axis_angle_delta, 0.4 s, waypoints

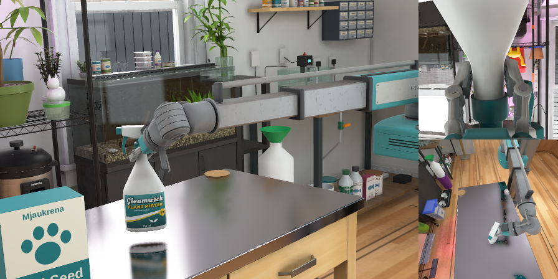R 350 909 1125, 83 -12 -55, 15 99 0, 29. Camera -818 1754 1459, 72 -67 -20, -68 -73 -4

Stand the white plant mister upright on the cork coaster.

position: 6.9 -15.1 2.5; rotation: -0.08 -0.92 0.37 8.8; gripper: 0.1
